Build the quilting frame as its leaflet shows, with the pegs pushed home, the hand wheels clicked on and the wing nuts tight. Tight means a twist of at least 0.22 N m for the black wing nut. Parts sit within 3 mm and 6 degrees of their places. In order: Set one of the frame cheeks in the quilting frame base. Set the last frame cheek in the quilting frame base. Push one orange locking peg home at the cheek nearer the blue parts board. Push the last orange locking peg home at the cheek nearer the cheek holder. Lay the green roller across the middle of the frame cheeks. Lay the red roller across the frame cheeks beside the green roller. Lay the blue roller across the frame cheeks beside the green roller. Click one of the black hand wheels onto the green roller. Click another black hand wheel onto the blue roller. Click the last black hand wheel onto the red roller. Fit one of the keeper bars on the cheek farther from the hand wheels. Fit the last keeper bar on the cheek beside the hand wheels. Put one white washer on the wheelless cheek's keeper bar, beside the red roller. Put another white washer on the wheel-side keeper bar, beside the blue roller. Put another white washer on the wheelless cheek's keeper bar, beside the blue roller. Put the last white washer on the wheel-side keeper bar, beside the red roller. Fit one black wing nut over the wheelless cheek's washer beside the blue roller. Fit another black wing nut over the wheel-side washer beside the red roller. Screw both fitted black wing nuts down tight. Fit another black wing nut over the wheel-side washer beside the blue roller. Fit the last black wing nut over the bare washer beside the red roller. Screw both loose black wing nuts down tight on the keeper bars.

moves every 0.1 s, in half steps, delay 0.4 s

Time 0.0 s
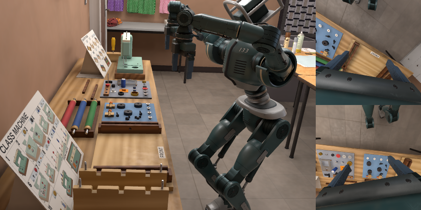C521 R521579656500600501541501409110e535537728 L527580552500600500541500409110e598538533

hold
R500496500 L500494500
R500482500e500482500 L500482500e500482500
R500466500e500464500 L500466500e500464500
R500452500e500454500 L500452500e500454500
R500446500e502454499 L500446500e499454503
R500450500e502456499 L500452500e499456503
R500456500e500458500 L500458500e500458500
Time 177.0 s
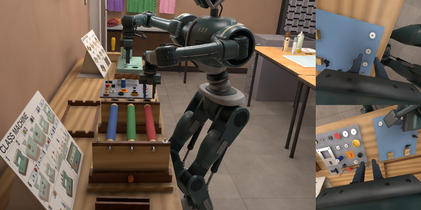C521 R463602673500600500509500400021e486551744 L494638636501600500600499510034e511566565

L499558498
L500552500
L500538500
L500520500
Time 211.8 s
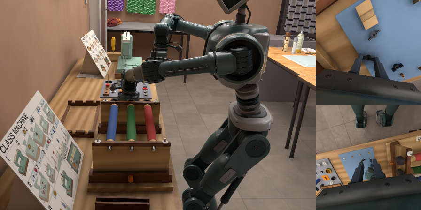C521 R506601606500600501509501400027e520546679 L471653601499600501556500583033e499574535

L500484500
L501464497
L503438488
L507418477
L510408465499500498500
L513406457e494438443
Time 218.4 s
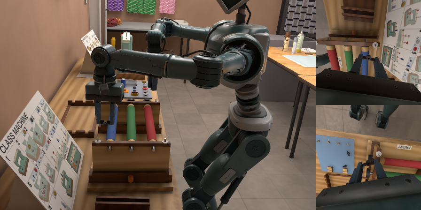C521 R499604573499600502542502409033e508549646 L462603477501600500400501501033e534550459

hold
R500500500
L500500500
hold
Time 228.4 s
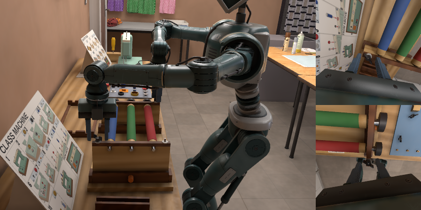C521 R503613566498600501454499589042e508551641 L458613471499600502596500527042e533555459

R500500500500390500500 L501500502501388497500
R497500499500390500500 L501500502501388497500
R499500498500390500500 L499500503500386500500
R500500500500390500500 L498500501500388500500e499494503
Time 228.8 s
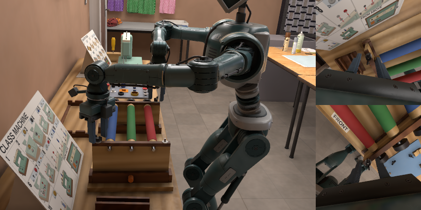C521 R502613566499600500404499528042e508552641 L458613471499600501545499589042e533554459

R500500500500388500500 L500500500499386498500
R500500500500396500488 L498500501499394498488
R500500500500434500500 L499500503500432500500
R500502500500474500500
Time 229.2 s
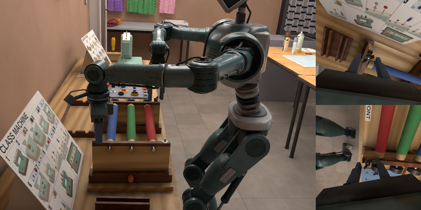C521 R502613566500600500413500451042e508553641 L458613472499600501465499594042e533554459

R500500500500496500494 L500500500500496500494
hold
hold
R500500500500508500500 L500500500500508500500
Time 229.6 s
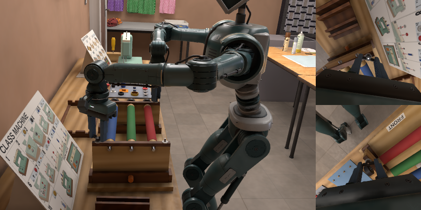C521 R502613566500600500464500407033e508554641 L458613472499600500413499549033e532554460

R500500500500550500500 L502500499500550500500
R500502500500596500500 L502500499500596500500
R500502500500618500500 L502500499501618502500
R500502500500624500500 L502500499501624502500e502494499
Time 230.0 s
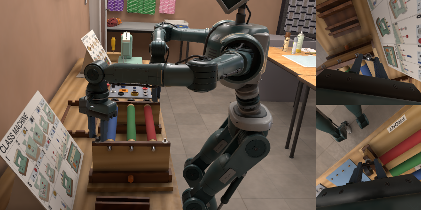C521 R502613566500600500465500406033e508554641 L458613472499600500412499548033e532554460

R500502500500624500500 L501500497501624502500
R500502500500622500500 L499500498501622502500
R500502500500624500500 L499500498501624502500
R500502500500624500500 L500500500501622502500
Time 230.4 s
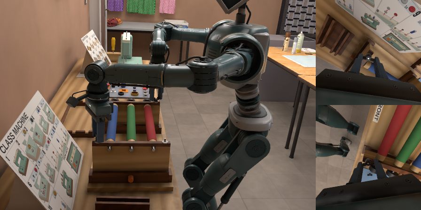C521 R502613567500600500414500449033e508554641 L458613472499600501462499593033e533554459

R500502500500624500500 L500500500501624502500
R500502500500624500500 L499500498501624502500
R500502500500624500500 L499500498501624502500
R500502500500624500500 L498500501501624502500e499496503
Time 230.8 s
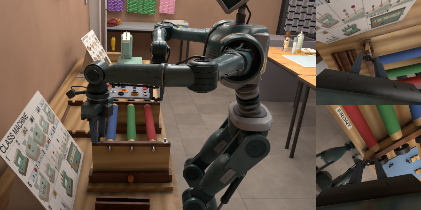C521 R503613567499600500406499535033e508553641 L458613471499600502548499588033e533554459

R500502500500624500500 L498500501499624503500
R500502500500616500500 L498500501499616503500
R500502500500576500500 L498500501501574502500
R500502500500530500510 L498500501500530500510
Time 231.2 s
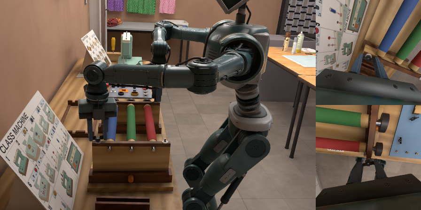C521 R503613566498600501469499595033e508552641 L458613471499600502599500517033e532555459

R498502501500504500509 L500500500500506500509
hold
hold
R502498499500492500500 L500500500501492502500
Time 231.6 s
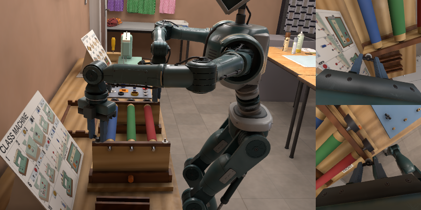C521 R503613566498600502535499594034e508552640 L458613471500600502588501453033e532555460

R500498500500450500500 L500500500500450500500
R500500500500404500500 L500500500500404500500
R500500500500382500500 L500500500500382500500
R500500500500376500500 L502500499500376500500e505494498
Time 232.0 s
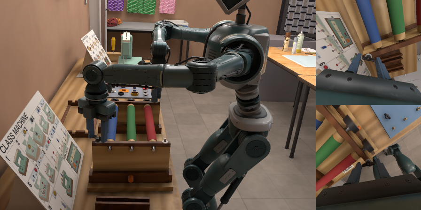C521 R503614566498600502534499594042e508552640 L458613471500600502588501452042e532555460

R500500500500376500500 L503500501501374497500
R500500500500376500500 L501500502502374499500
R500500500500376500500 L501502502500376500500
R498500501500378500500 L500500500499378498500
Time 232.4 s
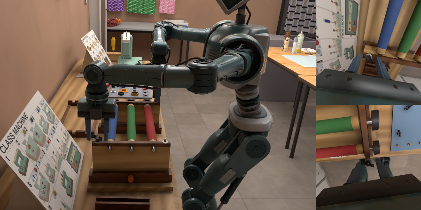C521 R503613566498600501468499595042e508552641 L458613471499600502598501517042e532555459

R498500501500378500500 L500500500501378497500e501494502
R500500500500376500500 L500500500500376500500
R499500498500374500500 L501500502500376500500
R499500498500376500500 L501500502499376498500
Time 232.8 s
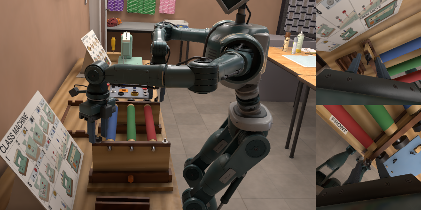C521 R503613567499600500406499534042e508553641 L458613471499600501547499588042e533554459

R500500500500378500500 L498500501501378497500
R500500500500384500488 L498500501502384499488
R500500500500426500500 L501500502500426500500
R500500500500472500500 L500500500500472500500
